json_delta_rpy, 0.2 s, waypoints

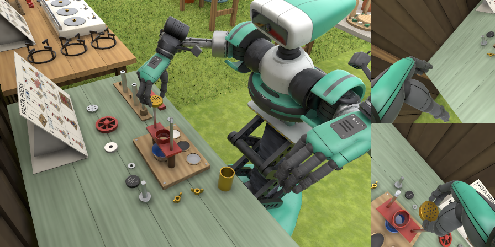R 525 -111 1035, 2 0 -100, 96 27 2, 43, tips 15 17 125, 24 75 125, 6 75 125, -10 42 56, -22 42 51. L 459 398 1185, 0 0 -100, -95 30 0, 96, tips 15 12 123, 21 -106 124, 4 -106 125, -13 -107 122, -28 -104 102. Base. Camera 836 561 1592, -40 -63 -67, -86 51 3

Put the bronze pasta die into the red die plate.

{"right": {"position": {"x": -12.9, "y": 27.8, "z": -43.4}, "rotation": {"roll": 0.2, "pitch": -0.1, "yaw": 0.1}, "grip": 0.29, "thumb": {"thumb_x": 1.0, "thumb_y": 15.0, "thumb_z": -2.2}, "index": {"index_x": -0.9, "index_y": -8.2, "index_z": -1.3}, "middle": {"middle_x": 0.0, "middle_y": -7.3, "middle_z": -1.9}, "ring": {"ring_x": -0.2, "ring_y": 0.2, "ring_z": -0.1}, "little": {"little_x": 0.4, "little_y": 0.0, "little_z": -0.2}}, "left": {"position": {"x": 0.0, "y": -0.4, "z": 0.5}}, "base": {"forward": -0.1, "left": -0.1, "turn_left": 0.0}}
